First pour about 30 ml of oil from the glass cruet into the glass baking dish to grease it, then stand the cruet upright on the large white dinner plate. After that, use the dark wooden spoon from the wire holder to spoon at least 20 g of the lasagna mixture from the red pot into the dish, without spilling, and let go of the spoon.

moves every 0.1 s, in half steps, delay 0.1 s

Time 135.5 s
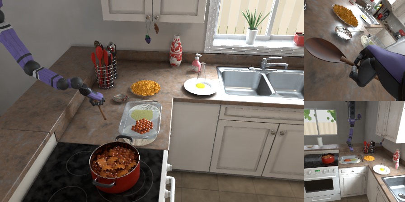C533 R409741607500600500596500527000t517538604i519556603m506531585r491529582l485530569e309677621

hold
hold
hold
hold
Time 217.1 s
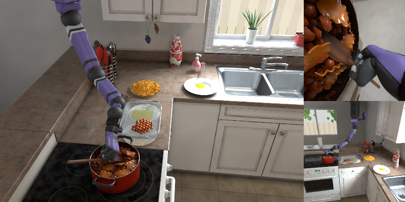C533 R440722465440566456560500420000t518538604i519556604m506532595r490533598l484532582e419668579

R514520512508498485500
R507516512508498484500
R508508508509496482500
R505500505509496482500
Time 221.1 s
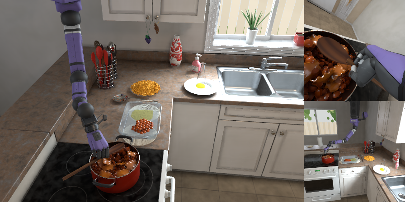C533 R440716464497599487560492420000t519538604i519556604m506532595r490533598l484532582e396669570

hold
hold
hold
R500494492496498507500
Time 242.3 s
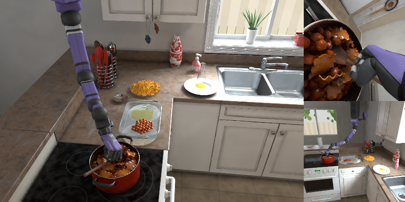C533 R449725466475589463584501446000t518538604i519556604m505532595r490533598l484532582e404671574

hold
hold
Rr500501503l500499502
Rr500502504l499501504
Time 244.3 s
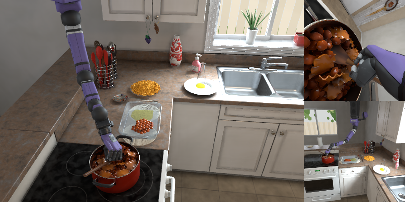C533 R449725466475589463584501446000t518538604i519556604m505532595r491536602l479539597e404671574

hold
hold
hold
hold
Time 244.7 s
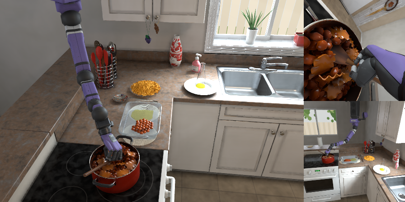C533 R449725466475589463584501446000t518538604i519556604m505532595r491536602l479539598e404671574

hold
hold
hold
hold
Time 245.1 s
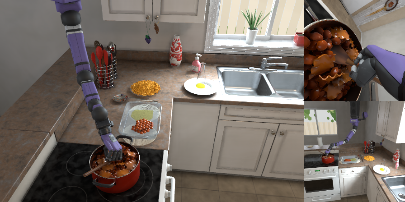C533 R449725466475589463584501446000t518538604i519556604m505532595r491536602l479539598e404671574

hold
R502500500500500498500
R501500502505500495500
R500498502510500492500
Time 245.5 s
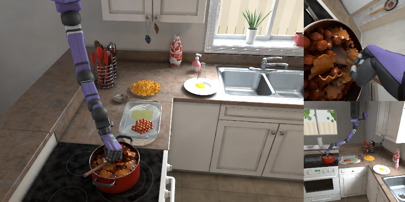C533 R449725466475590463584501446000t518538604i519556604m505532595r491536602l479539598e404671574

R500496500515500491500r500499501l500503503
R502496500515500491500r499498502
R500498502515502489500r499498501l500503503
R498498501515502489500r499499502l500505503
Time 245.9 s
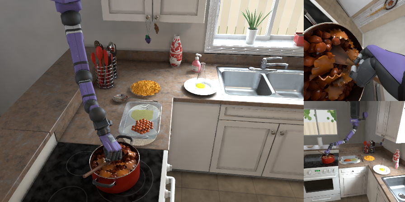C533 R449725467480593470584501446000t518538605i519556604m505532595r490535602l478541600e402668570

R496498499516504492500r500501502l499508504
R498498500516504492500r500502501l499512505
R496498501515504491500l499511505
R494498499510502492500
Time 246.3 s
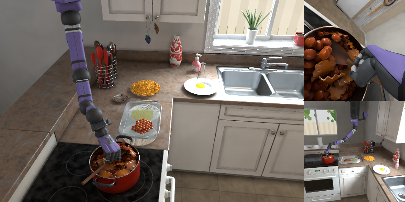C533 R448725467485597481583502444000t518538605i519556604m505532595r490535604l477544602e401664565

R498498500
Rr501500499l501495498
hold
Rl501496498
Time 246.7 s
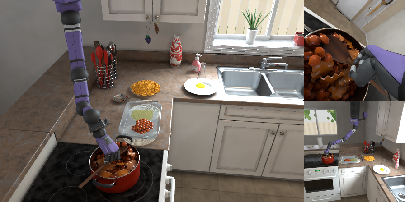C533 R448725467488598485583502444000t519538605i519556604m506532595r490535603l476550605e400661563

Rl500501500
hold
hold
hold
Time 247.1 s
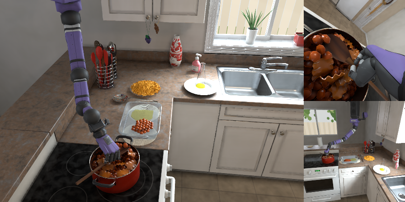C533 R448725467488598485583502444000t520538605i519555603m506532595r491535603l477547604e400661563

hold
hold
hold
hold
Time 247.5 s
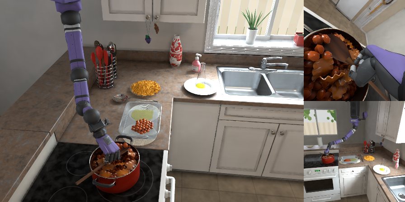C533 R448725467488598485583502444000t520538605i519555603m506532595r491535603l477547604e400661563

hold
hold
hold
hold
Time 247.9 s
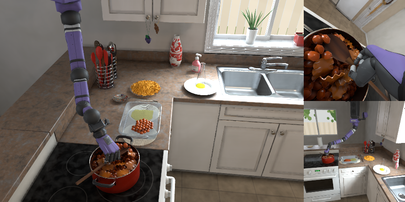C533 R448725467488598485583502444000t520538605i519555603m506532595r491535603l477547604e400661563

hold
hold
hold
hold
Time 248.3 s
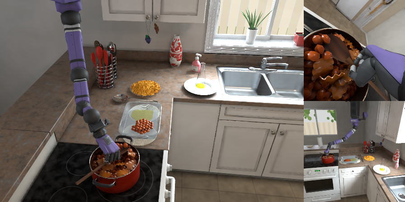C533 R448725467488598485583502444000t520538605i519555603m506532595r491535603l477547604e400661563

hold
hold
hold
hold
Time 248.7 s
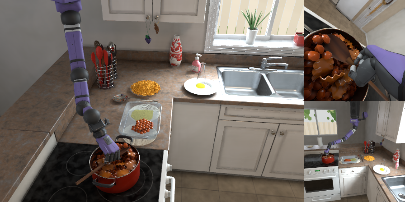C533 R448725467488598485583502444000t520538605i519555603m506532595r491535603l477547604e400661563

hold
hold
hold
hold
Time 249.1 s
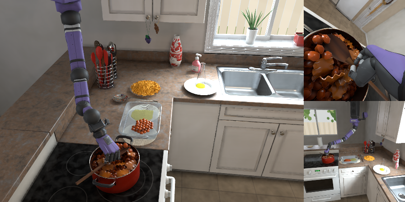C533 R448725467488598485583502444000t520538605i519555603m506532595r491535603l477547604e400661563

hold
hold
hold
hold
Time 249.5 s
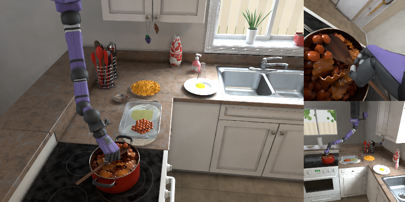C533 R448725467488598485583502444000t520538605i519555603m506532595r491535603l477548604e400661563

hold
hold
hold
hold
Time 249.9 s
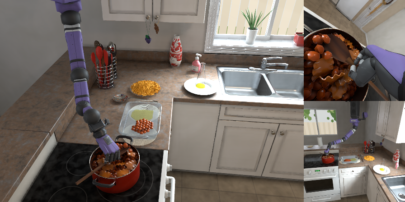C533 R448725467488598485583502444000t520538605i519555603m506532595r491535603l477548604e400661563

hold
hold
hold
hold
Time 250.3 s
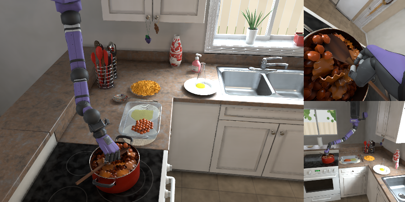C533 R448725467488598485583502444000t520538605i519555603m506532595r491535603l477548604e400661563

hold
hold
hold
hold
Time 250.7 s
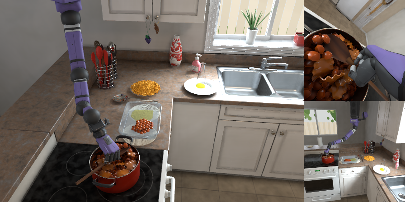C533 R448725467488598485583502444000t520538605i519555603m506532595r491535603l477548604e400661563

hold
hold
hold
hold
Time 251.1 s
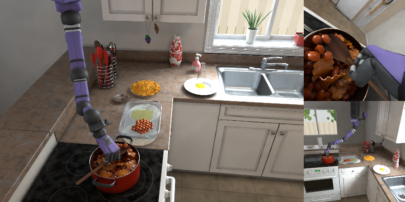C533 R448725467488598485583502444000t520538605i519555603m506532595r491535603l477548604e400661563

hold
hold
hold
hold
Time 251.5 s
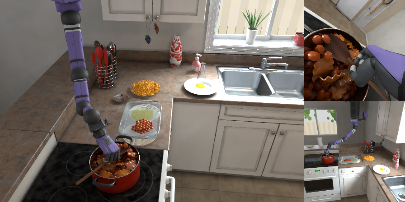C533 R448725467488598485583502444000t520538605i519555603m506532595r491535603l477548604e400661563

hold
hold
hold
R494498492
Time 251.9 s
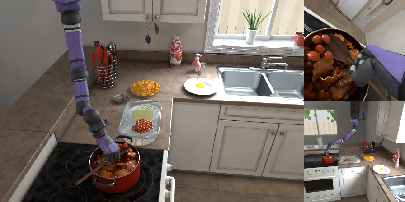C533 R448725467488598485583502444000t520538605i519555603m506532595r491535603l477548604e400661563

R487498486
R484496482
R485496484502502500500
R485492484502506500500
